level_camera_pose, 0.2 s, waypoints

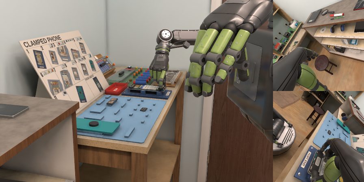R 116 346 1218, 1 100 0, -25 0 -97, 38, tips 15 11 113, 15 85 113, 6 44 67, -10 41 60, -22 40 55. L 128 110 428, 0 100 -1, 81 1 59, 96, tips 15 12 123, 21 -106 124, 4 -106 125, -13 -107 122, -28 -104 102. Base. Camera 388, 0 29 96, 100 -1 0
R529586554501600500475500403038t500500500i500500500m500500500r500500500l500500500 L532528357500600499581501559096t500500500i500500500m500500500r500500500l500500500 B500500500

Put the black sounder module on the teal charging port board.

R529588555501600500475500403023t500504499i501493499m500500501r500499501l500499500 L532528357500600499581500558096
